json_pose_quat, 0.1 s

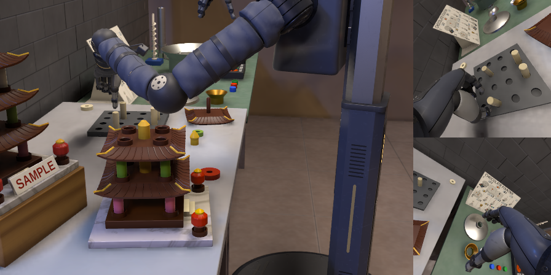R 438 -319 316, 0 0 -100, 100 5 0, 96, tips 15 -12 123, 21 106 124, 4 106 125, -13 107 122, -28 104 102. L 595 120 103, 0 1 -100, -51 86 1, 20, tips 15 -23 124, 15 -71 126, 6 -44 74, -10 -40 66, -22 -39 60. Base. Camera -232 1452 540, 35 -87 -34, -93 -37 0
{"right": {"position": [0.438, -0.319, 0.316], "rotation": [0.000, 0.689, 0.725, 0.001], "gripper": 0.096, "thumb": [0.015, -0.012, 0.123], "index": [0.021, 0.106, 0.124], "middle": [0.004, 0.106, 0.125], "ring": [-0.013, 0.107, 0.122], "little": [-0.028, 0.104, 0.102]}, "left": {"position": [0.595, 0.120, 0.103], "rotation": [0.001, 0.263, -0.965, -0.003], "gripper": 0.020, "thumb": [0.015, -0.023, 0.124], "index": [0.015, -0.071, 0.126], "middle": [0.006, -0.044, 0.074], "ring": [-0.010, -0.040, 0.066], "little": [-0.022, -0.039, 0.060]}, "base": [0.000, 0.000, 0.000]}

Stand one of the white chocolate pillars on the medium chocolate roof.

{"left": {"position": [0.595, 0.119, 0.100], "rotation": [-0.001, 0.265, -0.964, -0.002], "thumb": [0.015, -0.022, 0.124], "little": [-0.021, -0.039, 0.059]}}
